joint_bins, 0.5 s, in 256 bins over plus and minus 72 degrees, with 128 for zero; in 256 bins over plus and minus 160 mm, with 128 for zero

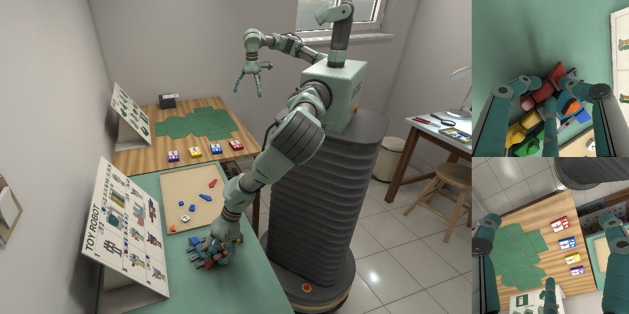R joints 102 29 -82 108 -119 124 128, 441 -101 310, 0 0 -100, 0 100 0, 142, tips 0 -82 147, 71 41 147, -71 41 147. L joints 54 113 -112 121 -162 46 101, 134 634 31, 16 36 -92, 38 84 40, 29, tips 0 23 147, 20 -12 147, -19 -10 146. Torso joints 396. Base. Camera -230 1049 748, 47 -70 -54, -83 -55 -1

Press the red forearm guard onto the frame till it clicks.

128 128 128 128 128 128 128 255 128 128 128 128 128 128 128 128 128 125 131 133 130 132 128 124 56 128 128 128 128 128 128 128 129 127 128 128 128 128
